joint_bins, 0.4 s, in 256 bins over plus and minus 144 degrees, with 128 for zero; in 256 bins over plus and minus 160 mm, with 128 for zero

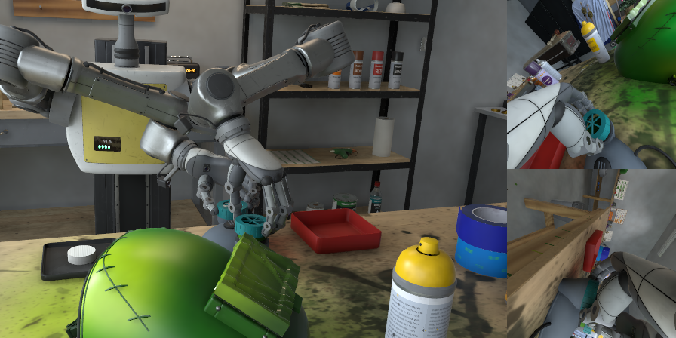R joints 109 20 -89 108 -157 51 -154, 553 245 64, 89 18 -42, -19 98 0, 54, tips 13 15 134, 25 85 135, 7 85 135, -11 79 131. L joints 107 64 -103 113 73 -85 118, 679 270 88, 0 0 -100, -69 -73 0, 51, tips 13 -16 134, 25 -84 135, 6 -84 136, -11 -77 131. Torso joints 603. Camera 1532 143 433, -95 14 -28, 13 99 5

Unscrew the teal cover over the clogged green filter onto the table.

128 128 128 128 128 128 128 95 128 128 128 128 128 128 128 128 128 128 128 128 129 128 129 128 129 127 127 88 128 129 128 128 128 128 128 128 128 128 128 128 128
